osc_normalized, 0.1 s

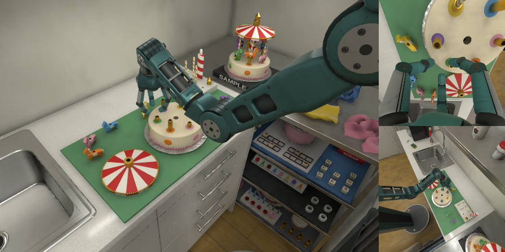R 599 -10 124, -1 -1 -100, -88 48 1, 35, tips 0 -26 152, 22 13 152, -22 13 152. Base. Camera 30 408 654, 51 -55 -66, -71 -70 2

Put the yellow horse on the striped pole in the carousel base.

[0.131, -0.031, 0.025, -0.028, -0.008, 0.033, 0.51, 0.000, 0.000, 0.000, 0.000, 0.000, 0.000, 0.000, 0.000, 0.000, 0.000, 0.000, 0.000]
